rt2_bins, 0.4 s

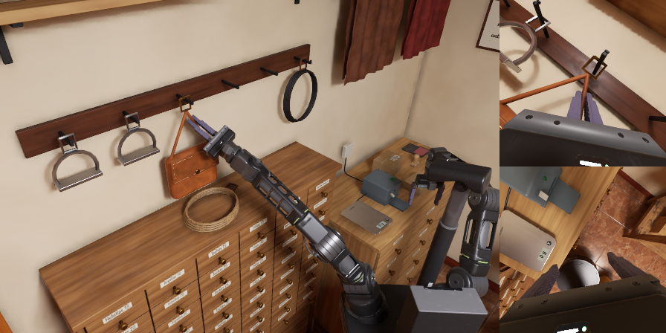R 549 -197 1068, 0 0 -100, 0 -100 0, 110. L 239 801 1629, 41 79 46, 64 -61 48, 9. Camera -914 543 2225, 83 5 -56, 5 -100 0

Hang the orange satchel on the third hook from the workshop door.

0 128 128 128 128 128 128 0 128 128 128 128 128 128 180
